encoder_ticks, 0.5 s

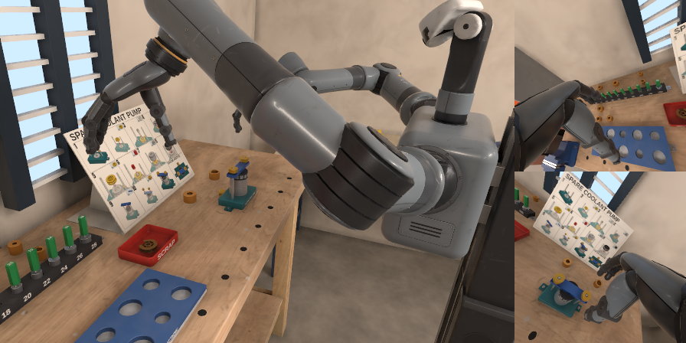R joints 82 76 -66 124 70 -72 64, 578 -134 233, 1 1 -100, 99 12 1, 70, tips 17 4 124, 27 89 125, 6 92 125, -13 41 64. L joints 93 104 -62 94 -98 94 -133, 515 419 372, 0 0 -100, -79 -61 0, 96, tips 17 13 122, 29 -106 123, 6 -107 125, -18 -107 121. Torso joints 685. Base. Camera 67 861 588, 40 -82 -41, -89 -46 5
2982,2915,1294,3458,2849,1230,2778,70,17,4,124,27,89,125,6,92,125,-13,41,64,3112,3232,1339,3120,937,3112,539,96,17,13,122,29,-106,123,6,-107,125,-18,-107,121,685,0,0,2048

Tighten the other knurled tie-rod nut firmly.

3000,2977,1309,3589,2876,1201,2853,80,17,-1,124,28,95,125,6,95,125,-13,41,66,3111,3228,1338,3119,936,3112,542,96,17,13,122,29,-106,123,6,-107,125,-18,-107,121,685,0,0,2049
